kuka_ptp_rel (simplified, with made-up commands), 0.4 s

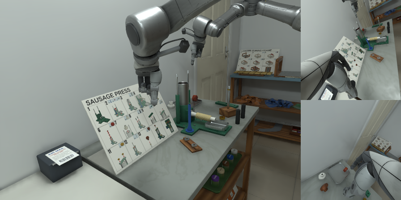R joints 108 49 -101 113 78 -94 155, 668 -157 1064, 20 7 -98, 37 -93 1, 41, tips 12 11 134, 16 90 135, 7 47 80, -11 43 71. L joints 77 115 -83 124 122 -43 -30, 471 467 1023, 0 0 -100, -71 70 0, 20, tips 16 -25 122, 17 -76 123, 7 -47 80, -11 -43 71. Torso joints 692. Base. Camera 112 898 1202, 62 -72 -30, -77 -63 -7

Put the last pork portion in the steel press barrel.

R: PTP_REL {A1 -2.58, A2 11.46, A3 -3.14, A4 3.67, A5 -8.53, A6 5.17, A7 0.42}
R: GRIP(41.7)
R: SET_index({index_x 0.1, index_y 0.9, index_z -0.1})
L: PTP_REL {A1 -0.06, A2 -0.03, A3 -0.08, A4 -0.06, A5 0.05, A6 0.09, A7 -0.14}
L: GRIP(19.3)
